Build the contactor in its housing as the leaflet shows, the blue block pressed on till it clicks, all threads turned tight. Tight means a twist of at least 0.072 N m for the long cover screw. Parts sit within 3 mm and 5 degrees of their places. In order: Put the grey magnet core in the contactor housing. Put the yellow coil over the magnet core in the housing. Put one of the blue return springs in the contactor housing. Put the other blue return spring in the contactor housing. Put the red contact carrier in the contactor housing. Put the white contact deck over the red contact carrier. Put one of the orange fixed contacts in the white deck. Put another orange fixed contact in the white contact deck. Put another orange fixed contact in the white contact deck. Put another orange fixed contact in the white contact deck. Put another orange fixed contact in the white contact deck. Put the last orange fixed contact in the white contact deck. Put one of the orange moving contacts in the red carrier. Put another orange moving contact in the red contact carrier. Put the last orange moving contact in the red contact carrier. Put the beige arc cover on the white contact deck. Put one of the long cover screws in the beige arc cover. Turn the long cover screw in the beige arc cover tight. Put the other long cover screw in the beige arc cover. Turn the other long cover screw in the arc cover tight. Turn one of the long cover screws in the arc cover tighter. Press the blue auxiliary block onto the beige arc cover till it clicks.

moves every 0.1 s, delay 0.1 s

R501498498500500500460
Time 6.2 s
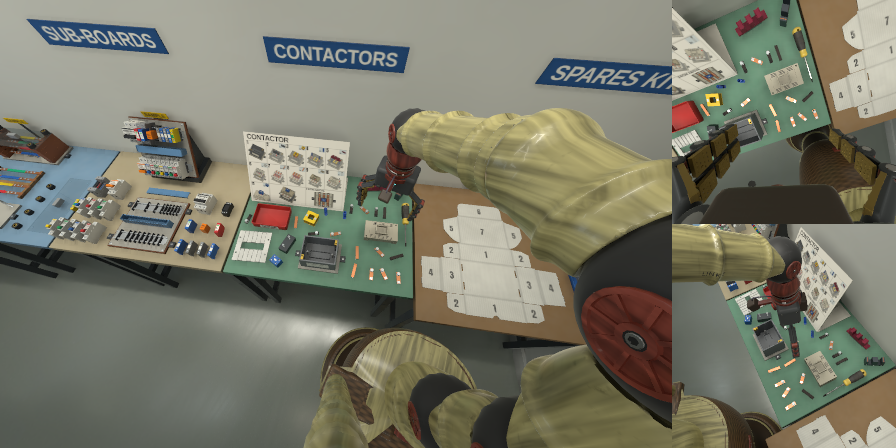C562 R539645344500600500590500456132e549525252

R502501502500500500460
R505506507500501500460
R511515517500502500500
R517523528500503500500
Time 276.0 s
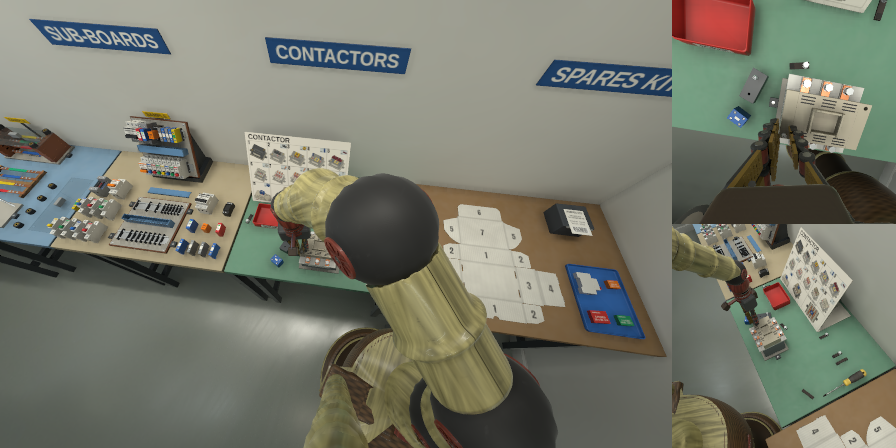C562 R472695335500600500598500519015e515550277

R498498496500437500500
R498498496500437500500
R498498495500436500500
R499498495500436500500
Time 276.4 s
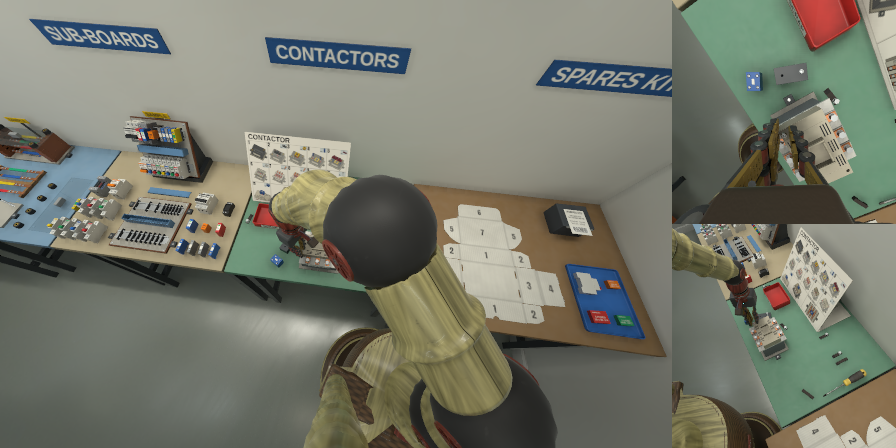C562 R471695334500600500558500581015e514549276

R501498495500437500500
R502498496500437500500
R502498496500437500500
R503498496500436500500
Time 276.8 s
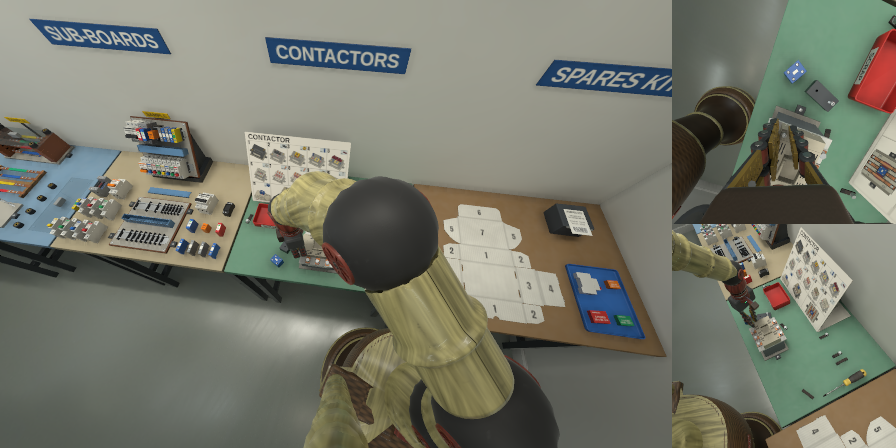C562 R471695333500600501464499593015e514549276

R503499496500436500500
R504499496500437500500
R504499497500437500500
R505499498500437500500
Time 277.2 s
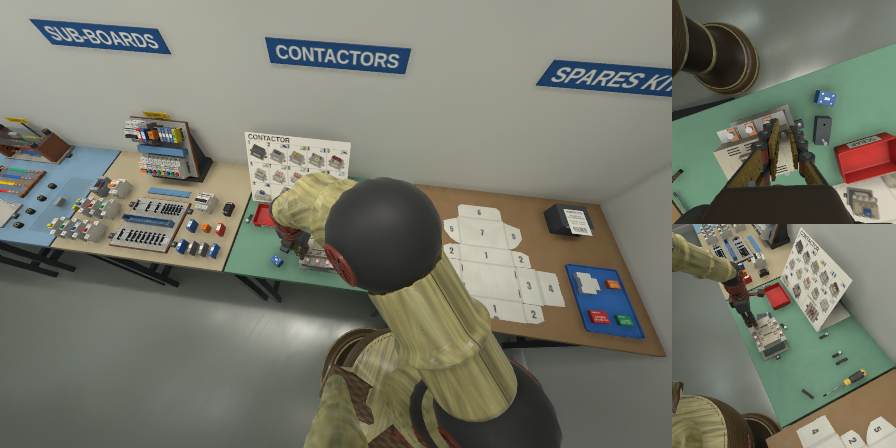C562 R471695332500600501405500532015e515548275

R504499499500449500492
R502499499500473500500
R500499499500492500500
hold
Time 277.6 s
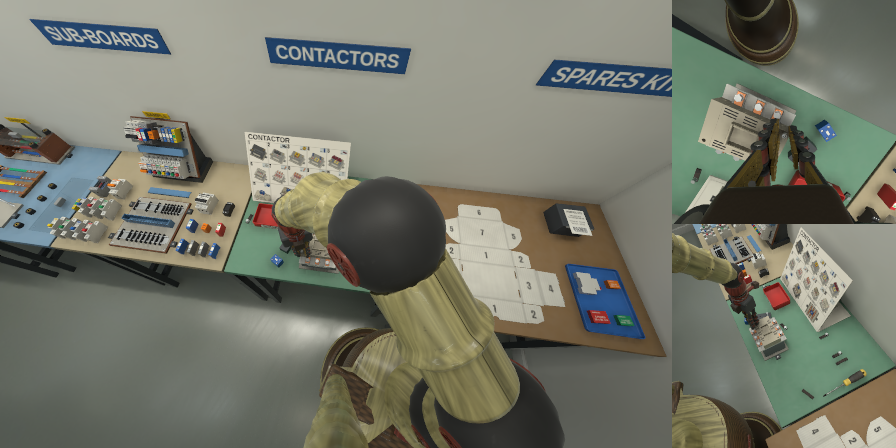C562 R473695332500600501405500468015e515548275

hold
hold
hold
hold
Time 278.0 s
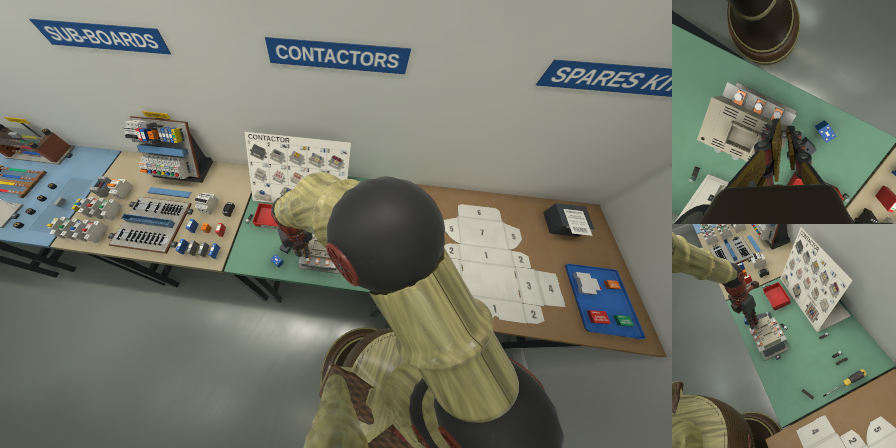C562 R473696332500600501406500466008e515548275

R500498498500513500497
R498498498500536500500
R497498498500555500500
R497498499500562500500
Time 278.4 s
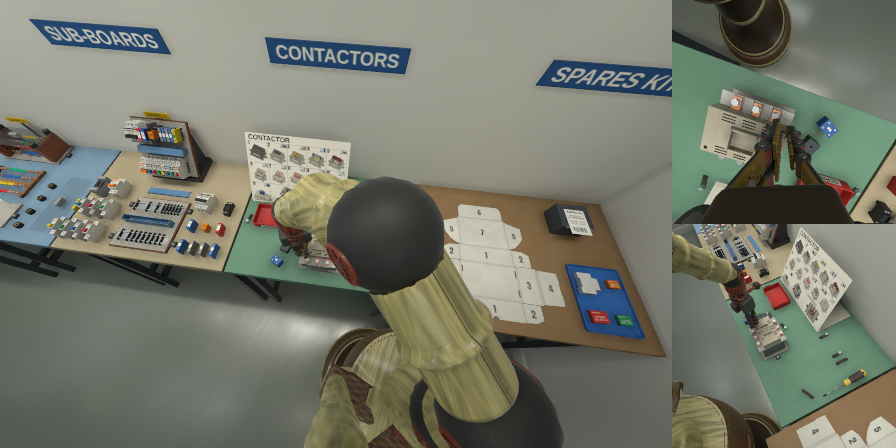C562 R472696332500600500401500486008e515548275

R497498500500564500500
R497498501501564500500
R498498501501564500500
R498498502500563501500
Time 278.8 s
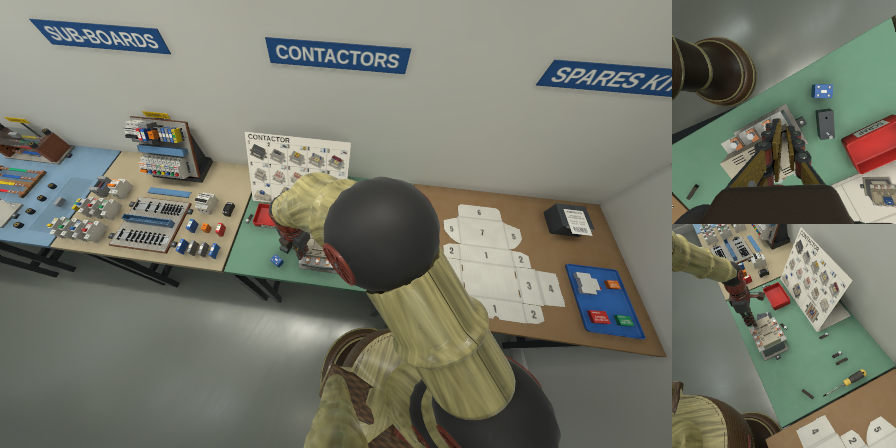C562 R471696332500600500418500558008e514549275

R499498502500563501500
R500498503500563500500
R501498503500564500500
R501498503500564500500
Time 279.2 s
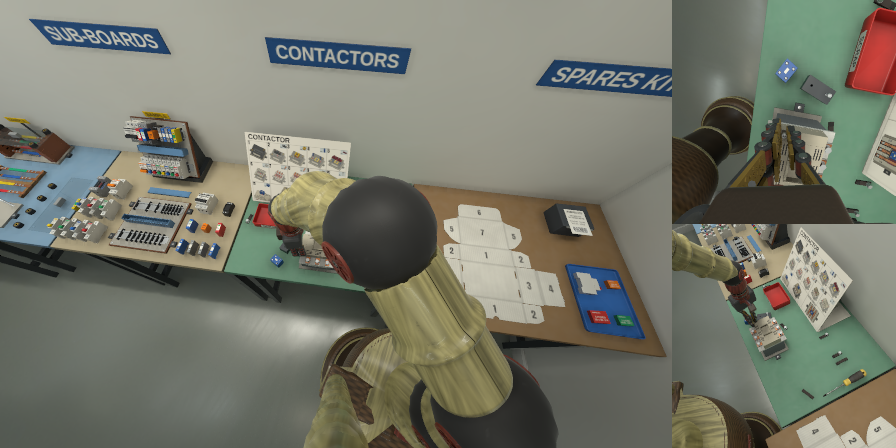C562 R470696333500600500503500600008e514549276

R502498502501564500500
R503498502501563500500
R503498501501563500500
R504498500500563500500
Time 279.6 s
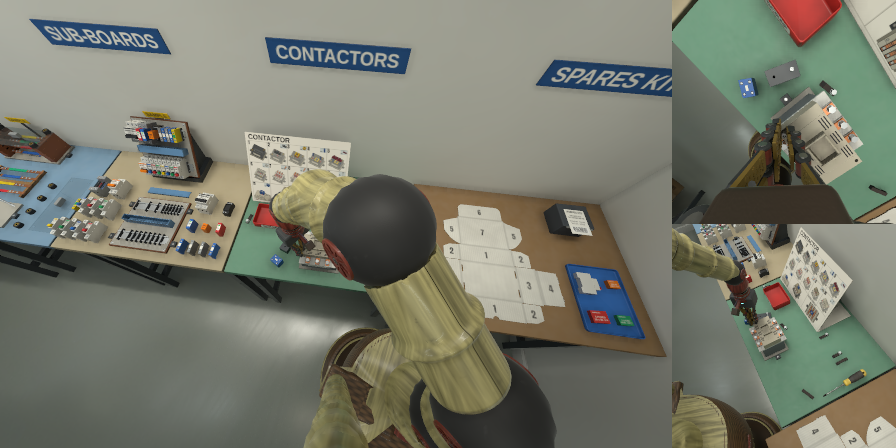C562 R471696335500600501579500562008e514550277

R504498499500564500500
R504498499500564500500
R504498498501563500500
R504498497501563500500
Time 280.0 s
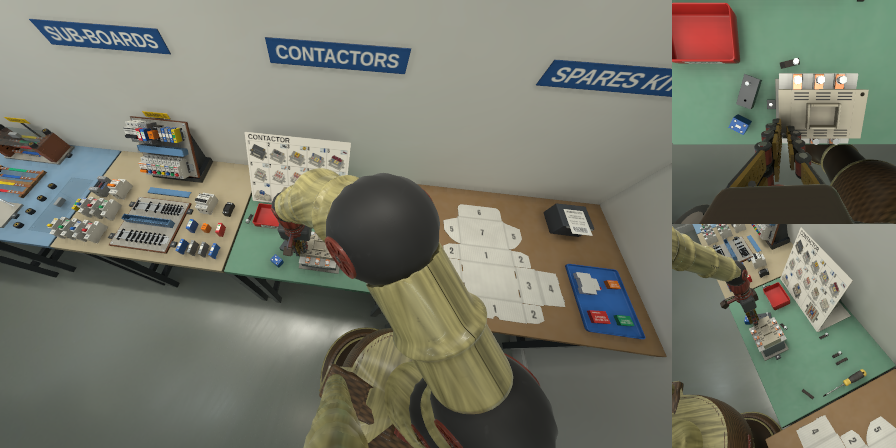C562 R472696335500600500598500479008e515549277

R503498496500563500500
R503498496500564500500
R502498495500564500500
R501498495500564500500
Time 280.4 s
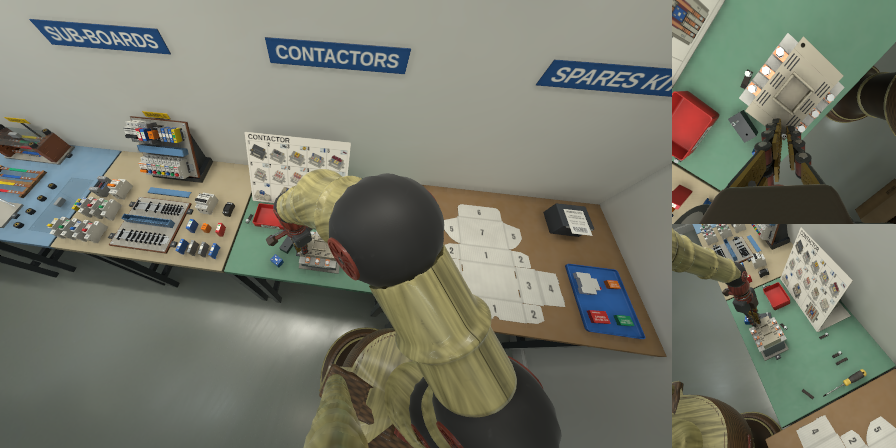C562 R474696334500600500546501411008e516549276

R500498495500563500500
R500498495500563500500
R499498496500550500500
R500498497500527500500
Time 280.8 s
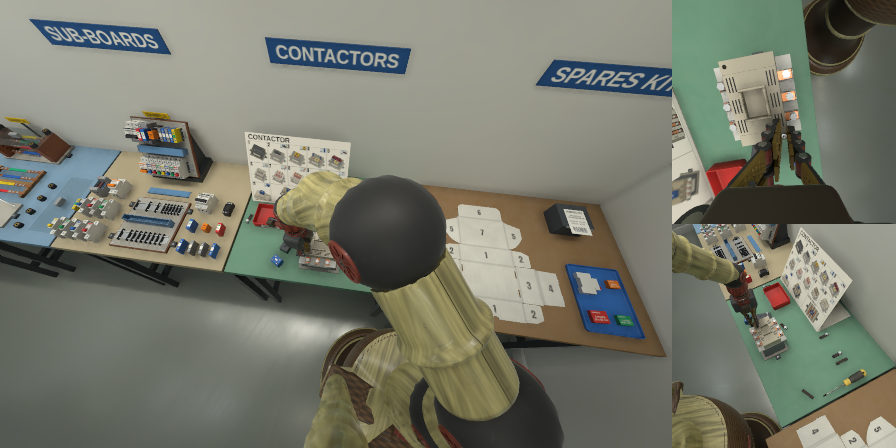C562 R474696333500600501472501404008e516549276

R500498498500509500500
hold
hold
R501498499500499500507
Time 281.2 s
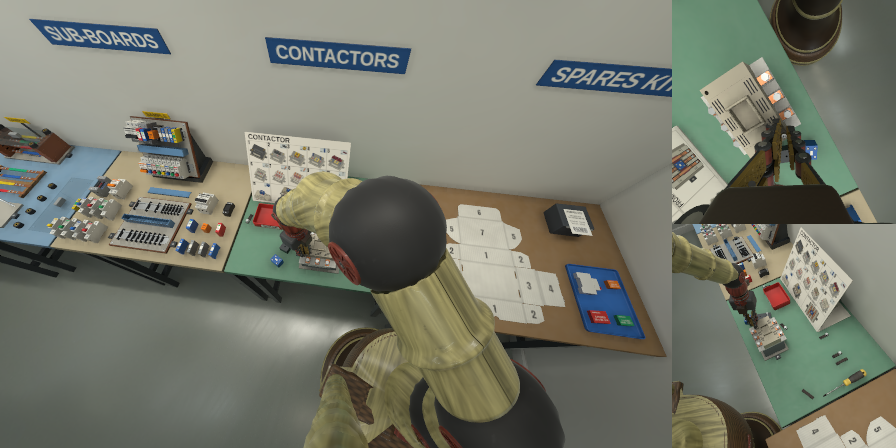C562 R474696332500600501440501420008e516548275

hold
hold
hold
hold
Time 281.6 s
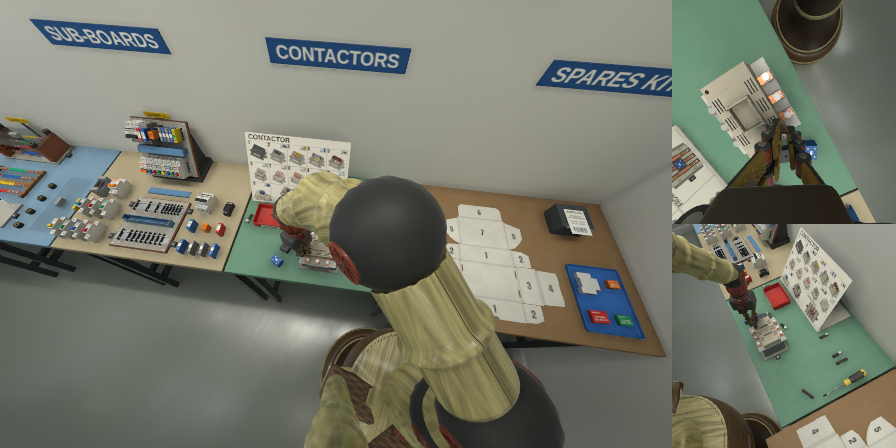C562 R474696332500600501441500419008e516548276

hold
R500499498
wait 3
R500491499500498500500
R499485501500493500500
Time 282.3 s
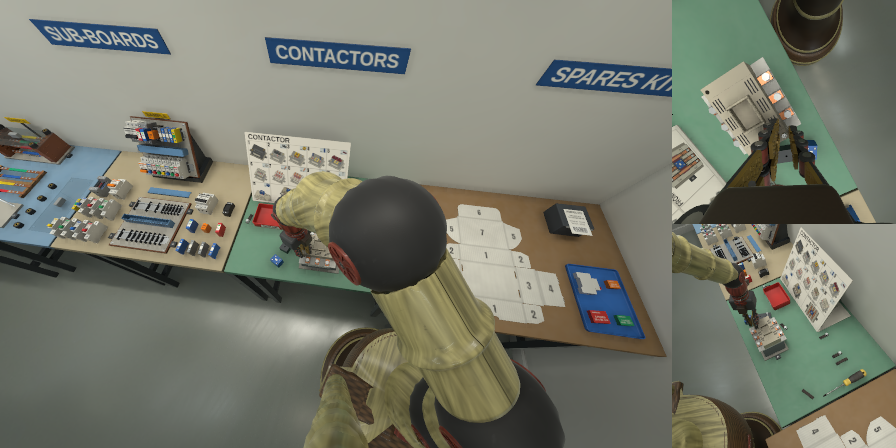C562 R473695332500600501441501419015e516548275

R495483506500481501500
R493488509500469501505
R492494512500462500500
R492498512500459500500
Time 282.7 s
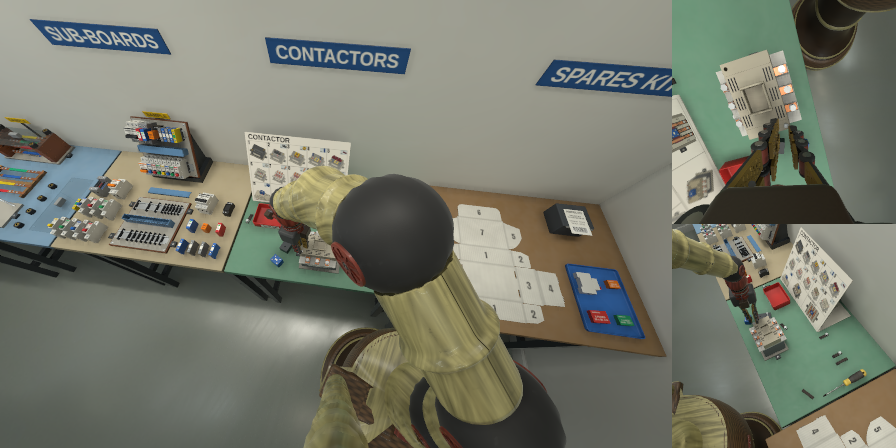C562 R471690335499600500468500405015e517547275

R491501512500459500500
R491501511500459500500
R491501511500459500500
R491501512500459500500
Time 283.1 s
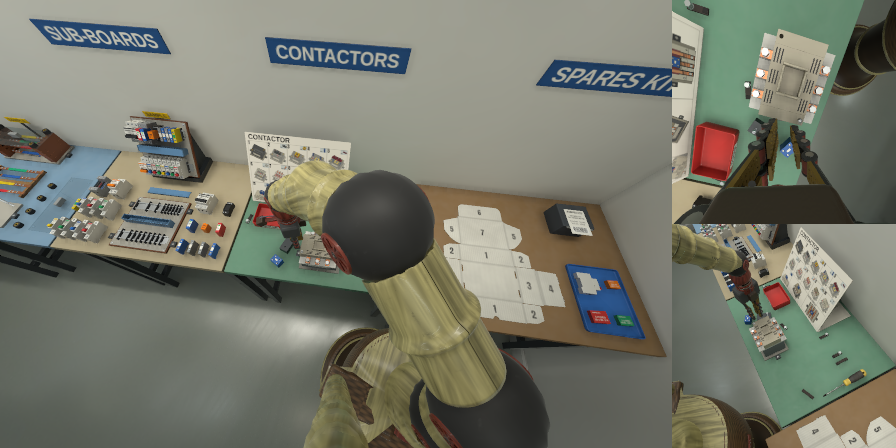C562 R468691340500600500517500401020e514550278

R492502512500459500500
R492502512500459500500
R492504511500459501500
R491506512501459501500
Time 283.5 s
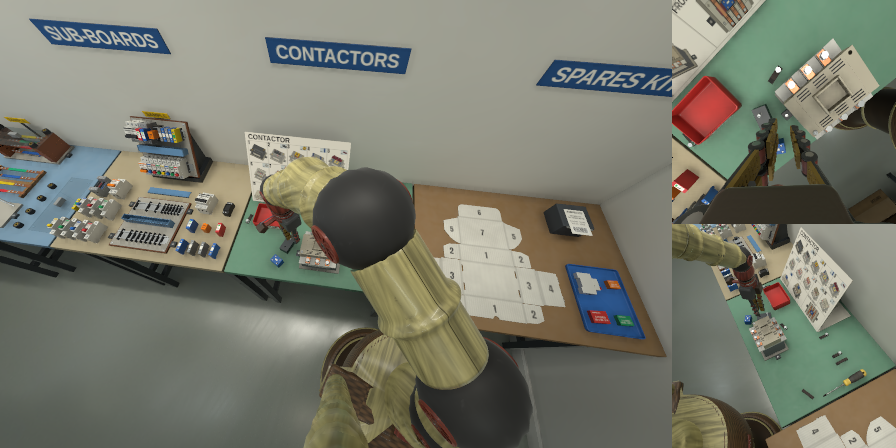C562 R464693346501600500573499431020e511553282

R492508511501459501500
R491509512501459500500
R491509512500459500500
R491510512500459500500
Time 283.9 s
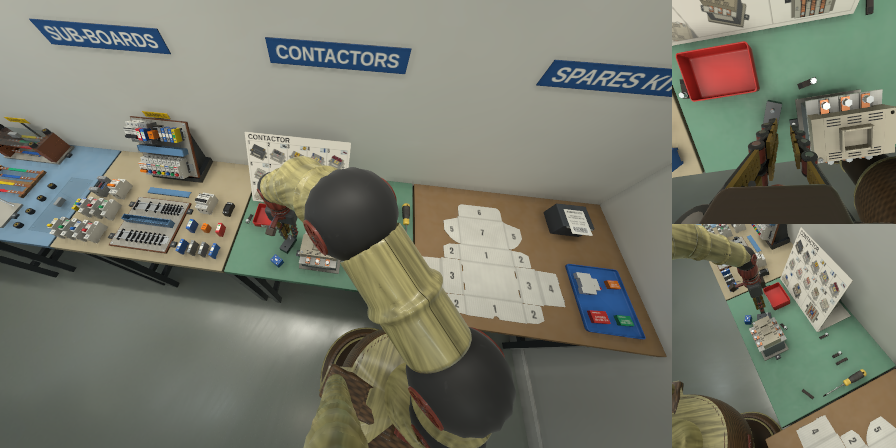C562 R461697351500600500598500481020e508558286

R492510512500459501500
R492511510501460501500
R493511509501465501500
R494512507501472500500
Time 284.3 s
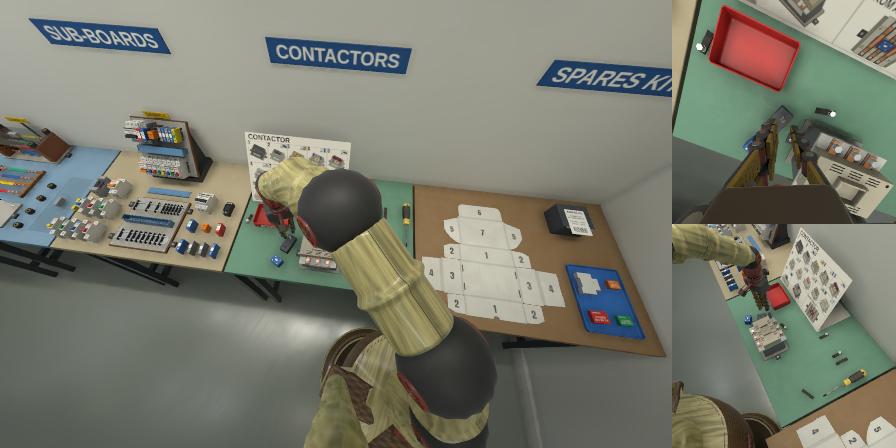C562 R458701355500600500595500530020e505563290

R497512504500482500500
R499510501
R501506499501498500500
hold
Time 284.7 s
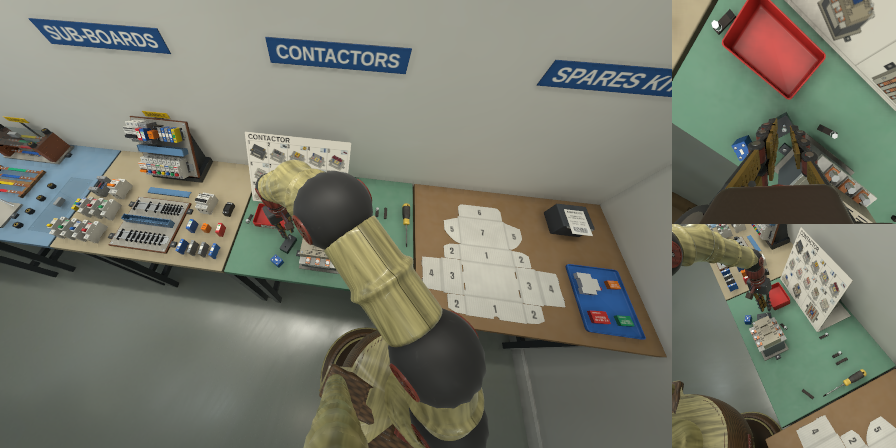C562 R456707357500600500583500555020e503568293

hold
hold
hold
hold
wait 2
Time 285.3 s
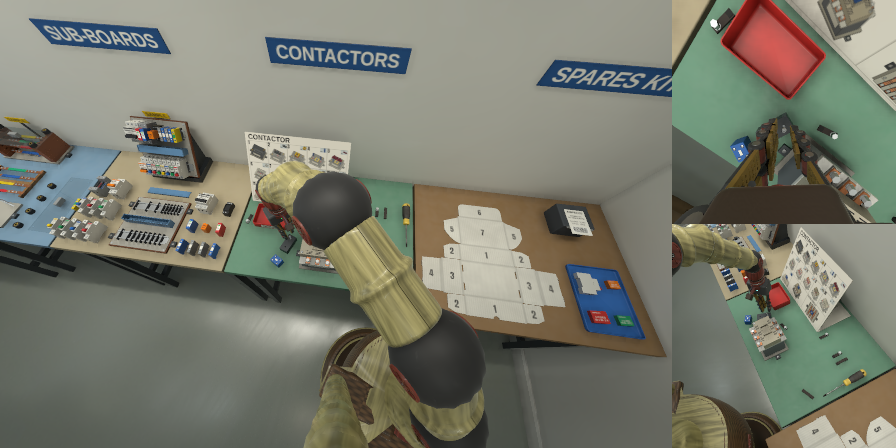C562 R456707358500600501583499555020e503568293

R500505499
R500511499
R501514499
R500511499500500501487
hold
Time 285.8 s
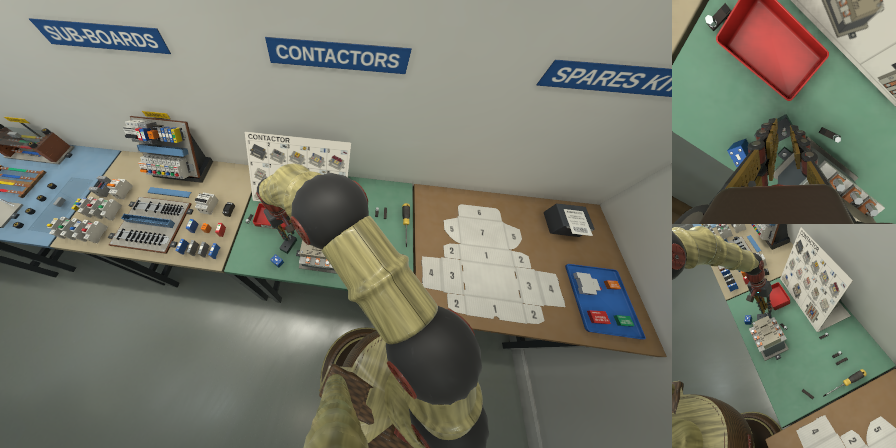C562 R456710358500600501583499555020e502570295

R501500499
R501497499
hold
hold
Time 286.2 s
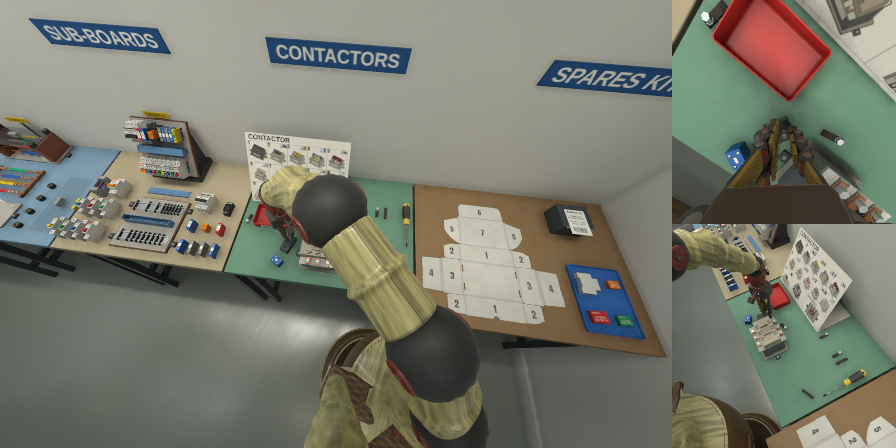C562 R456713358499600501583500555011e502571295

hold
R500498499
hold
R500494499
R500489499
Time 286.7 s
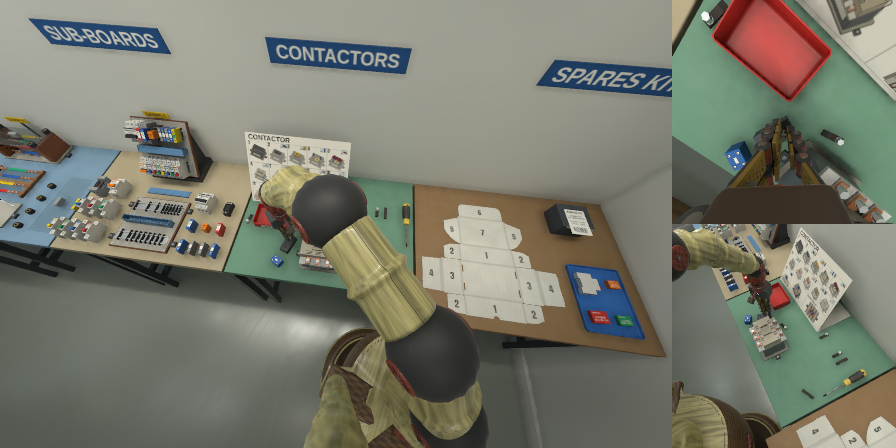C562 R456713358499600501583500555008e502571295

R500480499
R502474498500498500500
R507468497500491499500
R513464495500482499500
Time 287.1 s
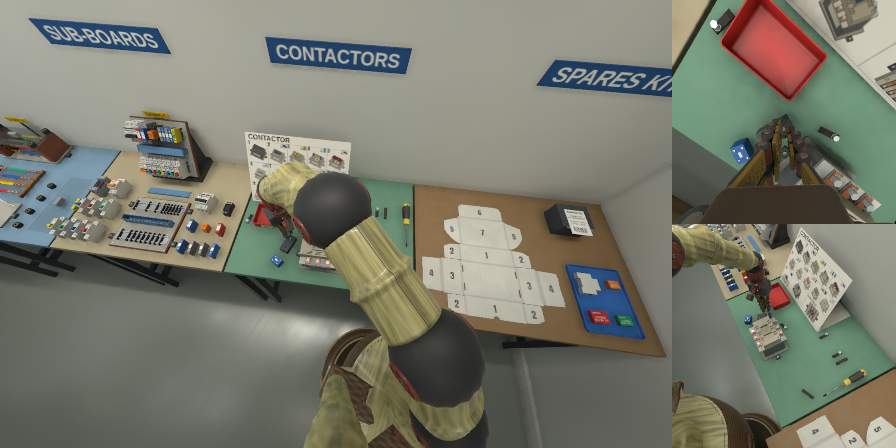C562 R456707358499600501583500556008e503568293

R519460493500472500500
R524460492499465500500
R527465491499461500500
R527473491499459499500
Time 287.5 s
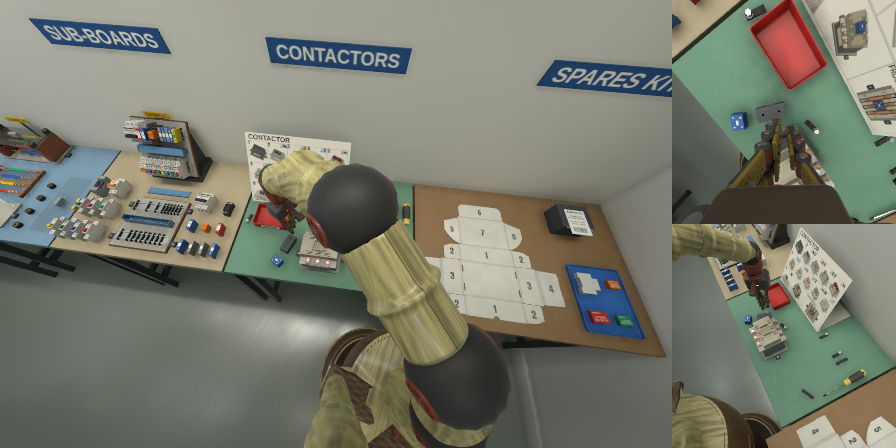C562 R461694356499600501564500577008e510557287

R526481491500459499500
R526485492500459500500
R527489491500460500500
R527491491500460499500
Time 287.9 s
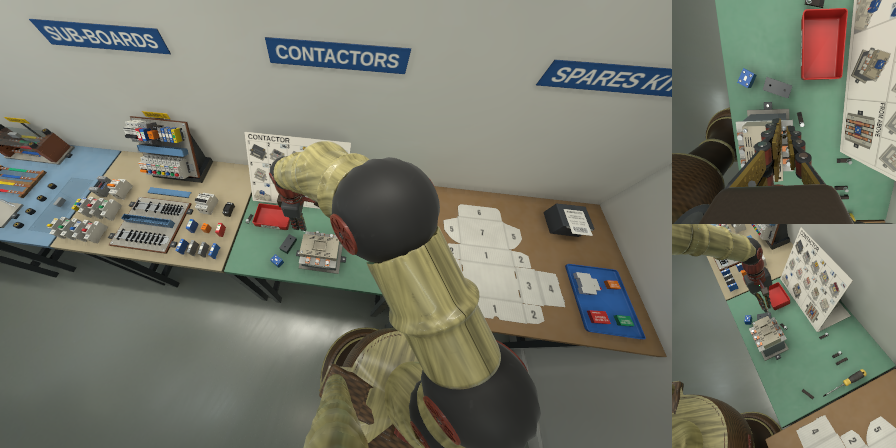C562 R473684353499600501506499600008e517550282

R527494490500460499500
R526495491500459499500
R527496491500459500500
R526496492500459500500
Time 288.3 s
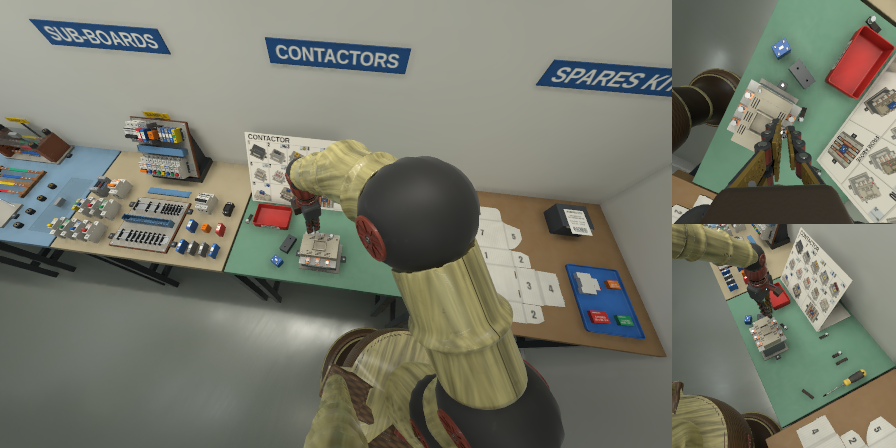C562 R483682350500600501453499588008e523545279

R527496491500460499500
R527496491500460499500
R526496491500460500500
R525497491500461500500
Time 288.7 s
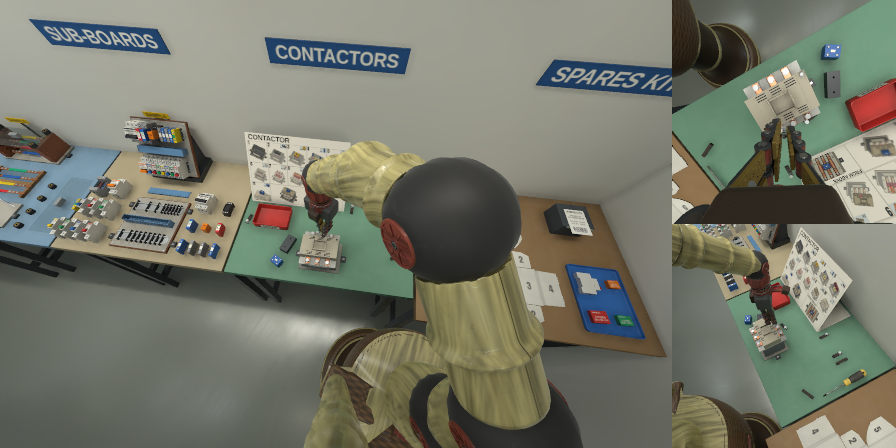C562 R492681347500600501417500555008e529542275

R522500492500466500500
R518504493500473499500
R511507496500483499500
R505508498500492500500
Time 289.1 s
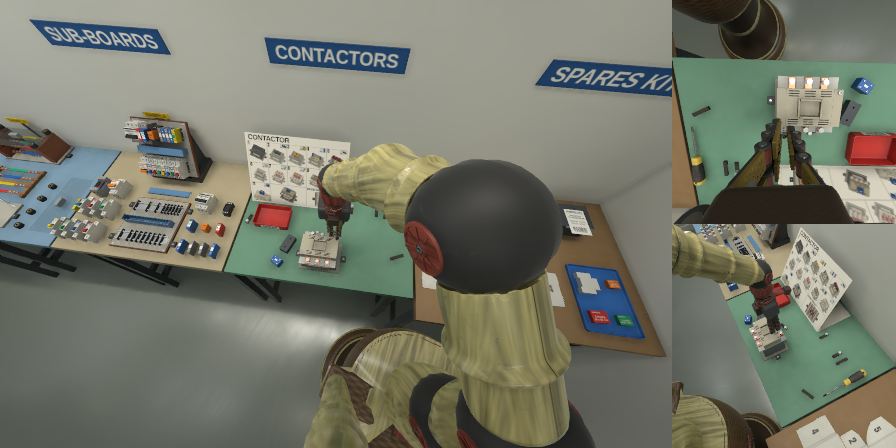C562 R502681344499600501400499508008e532541273

R502506498500498500500
R501501498
hold
hold
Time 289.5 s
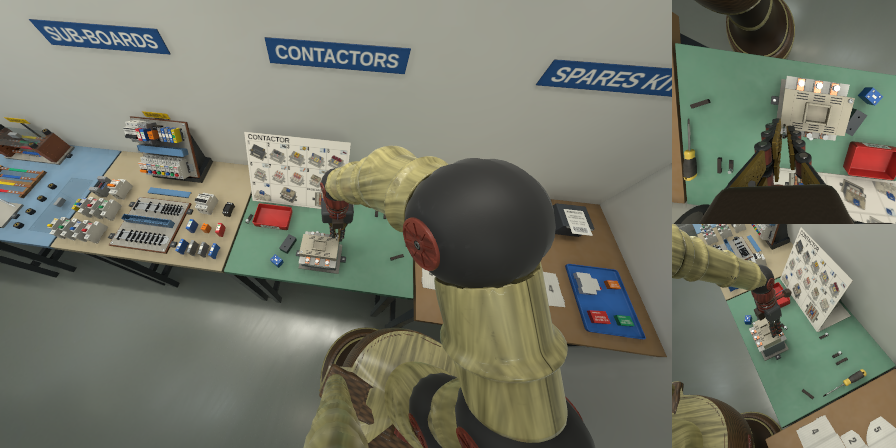C562 R504685344500600500400500497008e533542274

hold
hold
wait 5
R500500498
R500501498
